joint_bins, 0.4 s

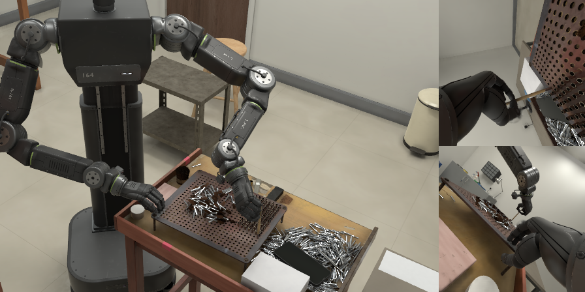R joints 32 24 -75 94 -165 10 -157, 432 112 62, 26 51 -82, 37 73 58, 27, tips 13 20 104, 17 59 105, 3 59 105, -10 59 102, -23 61 92. L joints 48 58 -71 97 0 -55 21, 602 383 149, 38 73 -57, -89 46 0, 0, tips 15 -31 91, 16 -43 92, 5 -36 58, -8 -35 51, -18 -34 46. Torso joints 752. Camera 1537 9 1098, -79 20 -59, 20 98 6

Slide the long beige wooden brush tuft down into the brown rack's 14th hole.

128 128 128 128 128 128 128 83 128 128 128 128 128 128 128 128 128 128 128 128 128 128 128 128 127 128 127 128 128 128 1 128 128 128 128 128 128 128 128 128 128 128 128 128 128 128 128
